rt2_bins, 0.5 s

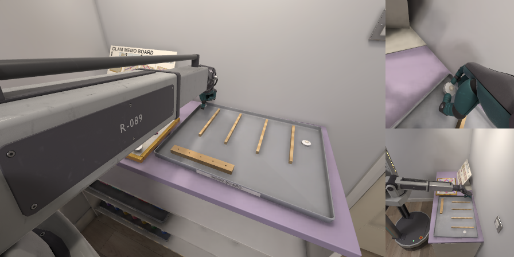R 840 186 27, 1 0 -100, 95 33 1, 9, tips 18 27 104, 17 69 105, 7 33 73, -8 29 67, -17 31 59. Base. Camera 132 -172 458, 69 42 -58, 51 -86 -1

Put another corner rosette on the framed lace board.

0 78 151 151 129 129 151 255 128 128 128 128 128 128 128 128 128 128 128 128 128 128 128 128 128 128
